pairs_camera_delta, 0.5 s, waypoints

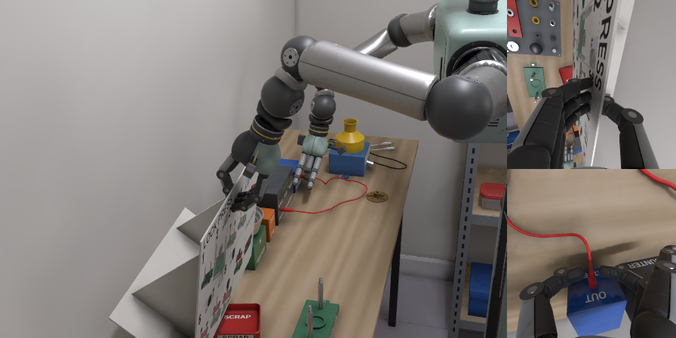R 174 30 2223, -15 94 32, -30 26 -92, 18, tips 0 -18 129, 23 100 132, 0 17 130, -23 101 130. L -34 54 1373, -36 78 50, -90 -44 3, 0, tips 0 9 144, 23 -6 146, 0 -7 146, -23 -7 146. Base. Camera 1056, -4 -90 -44

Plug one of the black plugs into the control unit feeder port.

R: position x=+21 y=-55 z=-18 rotation rx=+4.1 ry=-1.4 rz=+7.7 grip=-1 thumb thumb_x=+0 thumb_y=-1 thumb_z=+0 index index_x=+0 index_y=+4 index_z=-4 middle middle_x=+0 middle_y=-1 middle_z=+0 ring ring_x=+0 ring_y=+1 ring_z=-1 | L: position x=+0 y=-1 z=+0 rotation rx=+0.1 ry=-0.1 rz=+0.2 thumb thumb_x=+0 thumb_y=-25 thumb_z=-16 index index_x=+0 index_y=+12 index_z=-6 middle middle_x=+0 middle_y=+12 middle_z=-5 ring ring_x=+0 ring_y=+12 ring_z=-5 | base forward=+0 left=+0 turn_left=+0.0
